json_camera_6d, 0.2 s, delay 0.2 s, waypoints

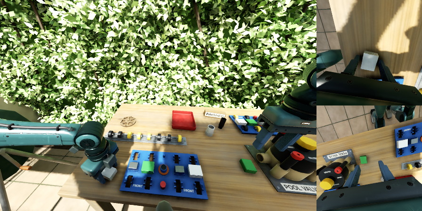R 326 116 309, -1 84 54, -100 -5 7, 53. L -195 260 416, -1 85 53, 35 -49 80, 56. Base. Camera 459, 0 -85 -53
{"right": {"position": [0.326, 0.116, 0.309], "rotation": [-0.085, 0.533, -0.842, -0.996, -0.050, 0.069], "gripper": 0.053}, "left": {"position": [-0.195, 0.260, 0.416], "rotation": [-0.937, -0.189, 0.294, 0.349, -0.495, 0.796], "gripper": 0.056}, "base": [0.000, 0.000, 0.000]}

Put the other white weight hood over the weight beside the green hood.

{"right": {"position": [0.326, 0.117, 0.310], "rotation": [-0.087, 0.538, -0.839, -0.996, -0.047, 0.073], "gripper": 0.053}, "left": {"position": [-0.195, 0.260, 0.416], "rotation": [-0.937, -0.189, 0.293, 0.348, -0.496, 0.796], "gripper": 0.016}, "base": [0.000, 0.000, 0.000]}
